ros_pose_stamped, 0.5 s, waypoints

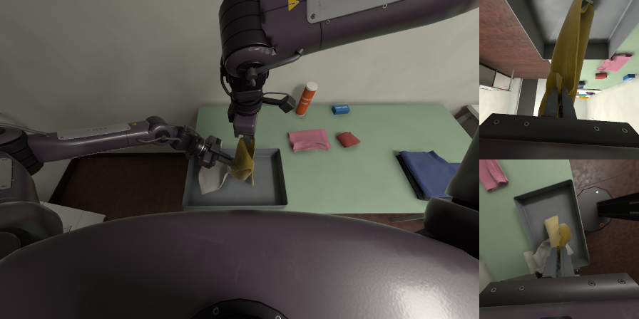R 395 -24 467, -1 -6 -100, -98 17 0, 4. L 406 32 291, -13 -81 -58, 99 -17 1, 5. Base. Head 0 62. Camera 121 2 851, 47 0 -88, 0 -100 0
right_pose: {position: {x: 0.3950, y: -0.0235, z: 0.4667}, orientation: {x: 0.642, y: -0.766, z: 0.022, w: 0.024}}
right_gripper: {position: 0.0038}
left_pose: {position: {x: 0.4058, y: 0.0319, z: 0.2909}, orientation: {x: 0.679, y: 0.572, z: -0.350, w: 0.299}}
left_gripper: {position: 0.0051}
base: {forward: 0.0000, left: 0.0000, turn_left: 0.000}
head: {pan: 0.001, tilt: 1.082}

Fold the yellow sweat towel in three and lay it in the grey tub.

right_pose: {position: {x: 0.3949, y: -0.0236, z: 0.4671}, orientation: {x: 0.642, y: -0.766, z: 0.022, w: 0.024}}
right_gripper: {position: 0.0061}
left_pose: {position: {x: 0.4057, y: 0.0320, z: 0.2908}, orientation: {x: 0.678, y: 0.572, z: -0.351, w: 0.298}}
left_gripper: {position: 0.0000}
base: {forward: 0.0001, left: 0.0000, turn_left: 0.000}
